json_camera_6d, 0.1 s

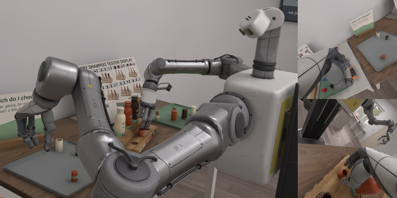R -20 105 1683, -29 93 21, 2 22 -97, 38, tips 14 24 134, 26 78 136, 7 78 136, -11 44 69. L -288 118 1048, 3 95 32, 84 15 -51, 35, tips 14 -25 134, 26 -76 135, 7 -76 135, -10 -43 71. Base. Camera 1497, 7 -96 -28
{"right": {"position": [-0.020, 0.105, 1.683], "rotation": [0.957, 0.275, 0.086, 0.023, 0.224, -0.974], "gripper": 0.038, "thumb": [0.014, 0.024, 0.134], "index": [0.026, 0.078, 0.136], "middle": [0.007, 0.078, 0.136], "ring": [-0.011, 0.044, 0.069]}, "left": {"position": [-0.288, 0.118, 1.048], "rotation": [0.534, -0.292, 0.794, 0.845, 0.146, -0.515], "gripper": 0.035, "thumb": [0.014, -0.025, 0.134], "index": [0.026, -0.076, 0.135], "middle": [0.007, -0.076, 0.135], "ring": [-0.010, -0.043, 0.071]}, "base": [0.000, 0.000, 0.000]}

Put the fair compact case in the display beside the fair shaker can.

{"right": {"position": [0.011, 0.084, 1.696], "rotation": [0.939, 0.317, -0.132, -0.202, 0.199, -0.959], "gripper": 0.037, "thumb": [0.014, 0.024, 0.134], "index": [0.026, 0.078, 0.136], "middle": [0.008, 0.078, 0.136], "ring": [-0.011, 0.044, 0.071]}, "left": {"position": [-0.290, 0.098, 1.090], "rotation": [0.442, -0.431, 0.787, 0.876, 0.018, -0.482], "gripper": 0.037, "thumb": [0.014, -0.024, 0.134], "index": [0.025, -0.077, 0.135], "middle": [0.007, -0.077, 0.136], "ring": [-0.010, -0.043, 0.071]}, "base": [0.000, 0.000, 0.000]}
